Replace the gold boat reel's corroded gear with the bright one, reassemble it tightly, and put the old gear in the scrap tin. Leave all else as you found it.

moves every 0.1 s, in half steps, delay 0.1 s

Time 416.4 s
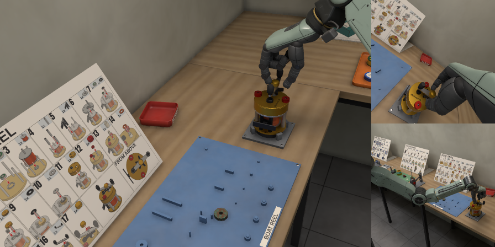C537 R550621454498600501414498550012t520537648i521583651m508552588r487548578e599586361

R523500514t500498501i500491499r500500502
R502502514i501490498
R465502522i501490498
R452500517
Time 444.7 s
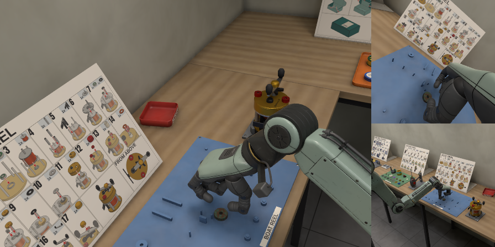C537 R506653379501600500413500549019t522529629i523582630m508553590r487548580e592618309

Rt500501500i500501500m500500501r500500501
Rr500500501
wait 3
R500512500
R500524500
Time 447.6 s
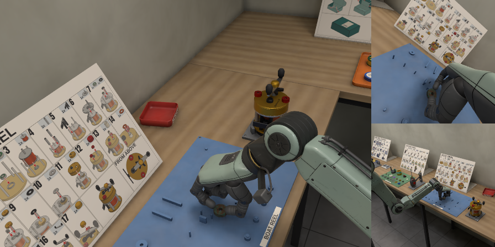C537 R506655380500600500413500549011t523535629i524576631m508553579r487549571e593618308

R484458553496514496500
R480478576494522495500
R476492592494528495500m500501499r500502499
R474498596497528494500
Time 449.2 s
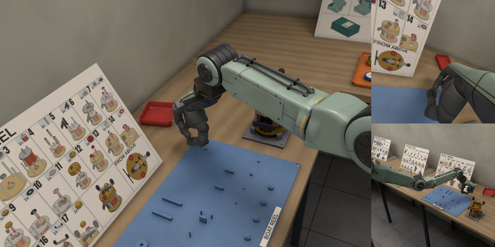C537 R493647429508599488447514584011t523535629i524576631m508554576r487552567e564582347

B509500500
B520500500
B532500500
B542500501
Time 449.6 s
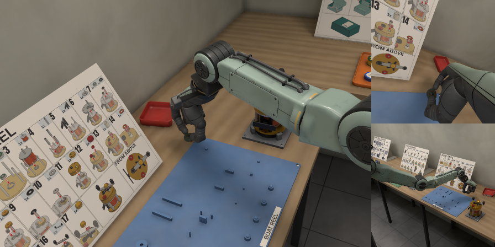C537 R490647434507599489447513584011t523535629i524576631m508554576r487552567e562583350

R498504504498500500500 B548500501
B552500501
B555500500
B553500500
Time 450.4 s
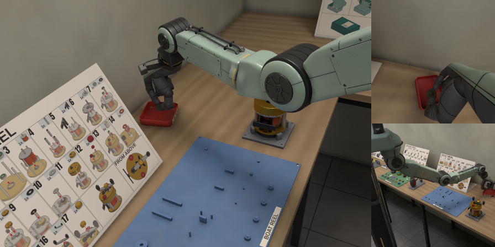C537 R470648472508599488447514584011t523535629i524576631m508554576r487552567e542582388

B511500500
hold
hold
hold
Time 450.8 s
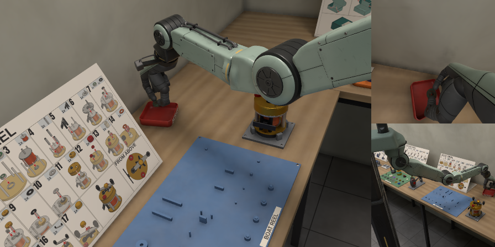C537 R468648476508599488447514584011t523535629i524576631m508554576r487552567e539582394

hold
R498520502
R498536502
R500538500
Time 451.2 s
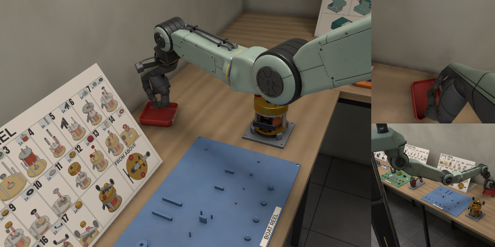C537 R468649476507599488447514584011t523535629i524576631m508554576r487552567e539582394

R500534500
R500532500
R500526500
R500516500
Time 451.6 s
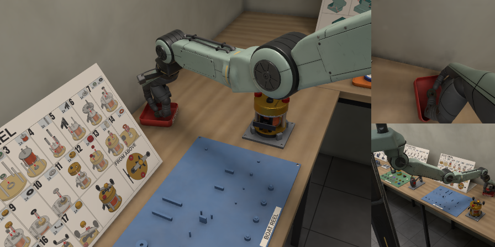C537 R468658476508599488447514584011t523535629i524576631m508554576r487552567e538580395

R500504500
hold
hold
Rt499504498i500497499
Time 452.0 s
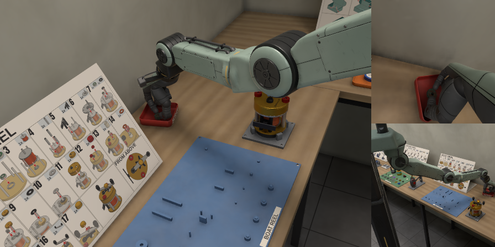C537 R468659476507599488447514584011t523534629i524576631m508554576r487552567e537579395

Rt500501500i500499500
Rt500499500i500501500
hold
Rt500499500i500502500
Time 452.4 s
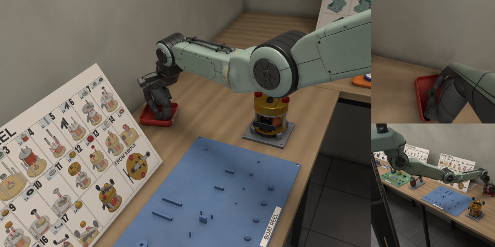C537 R468659476507599488447514584012t522534629i524576631m508554576r487552567e537579395

Rt500497500i499504500m500499505r500498504
Rt500497500i499505500m500499507r500497507
Rm500500507r500497508
Rm500500507r500499507
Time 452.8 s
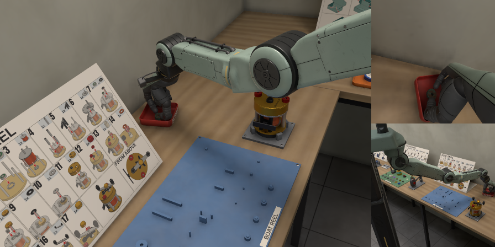C537 R468659476507599488447514584016t522531629i523580631m508553580r487550571e537579395

Rm500500506r500499505
R500496500m500499505
R500474500r500500502
R502452498
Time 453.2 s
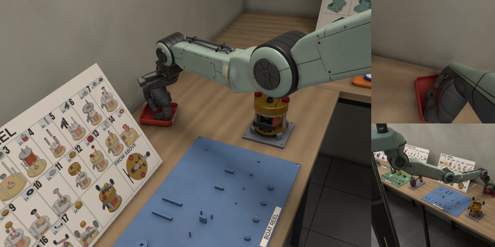C537 R468658476507599488447514584018t522530629i523582631m508552589r487548579e537579395

R505436494
R507428491
R510426481
R515426473
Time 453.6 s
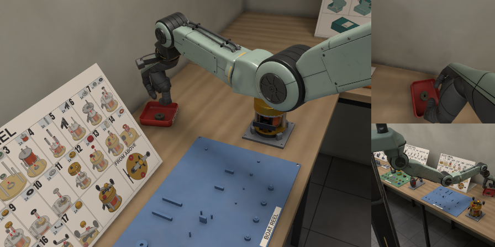C537 R469644474507599489447513584017t522530629i523582631m508552589r487549580e540585392

R520424468
R522416464
R522414464
R520422466
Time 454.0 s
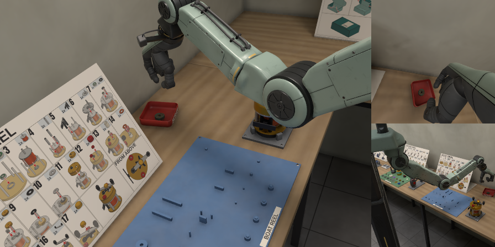C537 R474626467507599489447512584017t522530629i523582631m508552589r487549580e543591388

R515434471
R512452481
R507470489
R503486494
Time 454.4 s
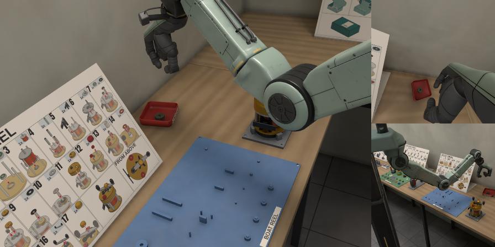C537 R477613462507599489447513584017t522530629i523582631m508552589r487549580e543592387

hold
hold
hold
hold
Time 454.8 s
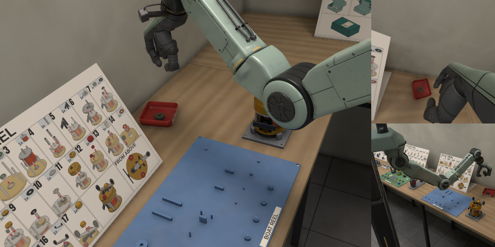C537 R477612461507599488447514584017t522530629i523582631m508552589r487549580e542591387

hold
hold
hold
hold
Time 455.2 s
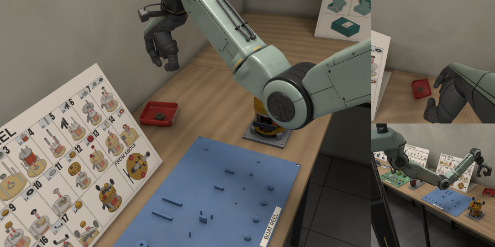C537 R477612461507599488447514584017t522530629i523582631m508552589r487549580e542591387

hold
hold
hold
hold
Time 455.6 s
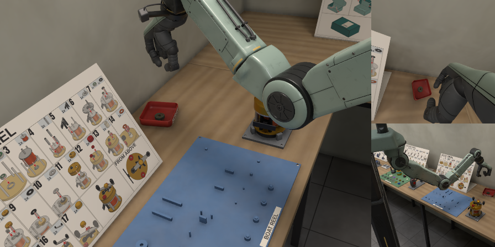C537 R477612461507599488447514584017t522530629i523582631m508552589r487549580e542591387

done
